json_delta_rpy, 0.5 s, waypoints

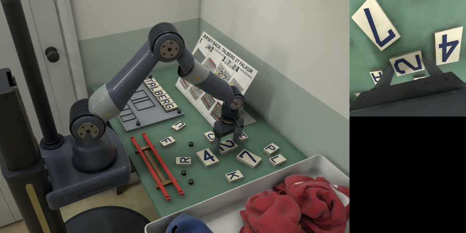R 552 -119 20, 0 1 -100, -100 -6 0, 79. Base. Camera -82 -910 925, 36 70 -61, 89 -46 0

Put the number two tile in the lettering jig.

{"arm": {"position": {"x": -7.7, "y": 19.3, "z": 50.0}, "rotation": {"roll": -0.1, "pitch": -0.2, "yaw": 0.0}, "grip": 0.63}}
